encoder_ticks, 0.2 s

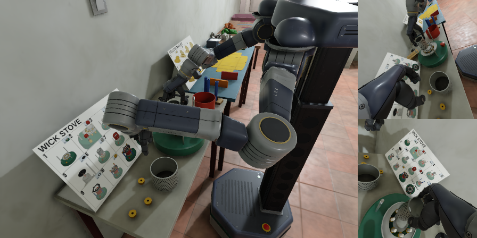R joints 3 60 -70 97 27 -91 57, 457 92 222, 1 1 -100, 94 34 1, 35, tips 15 12 124, 14 78 126, 6 45 63, -10 42 56, -22 42 51. L joints 71 80 -73 66 110 -94 -78, 472 402 264, 0 0 -100, -25 97 0, 39, tips 15 -20 124, 23 -73 126, 6 -74 126, -10 -40 65, -21 -39 60. Torso joints 631. Base. Camera 265 828 700, 18 -78 -59, -98 -20 -4
2082,2730,1247,3151,2361,1014,2701,35,15,12,124,14,78,126,6,45,63,-10,42,56,-22,42,51,2850,2955,1214,2798,3304,979,1159,39,15,-20,124,23,-73,126,6,-74,126,-10,-40,65,-21,-39,60,631,0,0,2048

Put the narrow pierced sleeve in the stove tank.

2127,2710,1230,3205,2354,990,2705,19,15,27,122,16,63,123,6,45,63,-10,42,56,-21,41,51,2850,2955,1214,2797,3304,978,1158,39,14,-19,124,23,-73,126,6,-74,126,-10,-40,65,-21,-39,60,631,0,0,2048
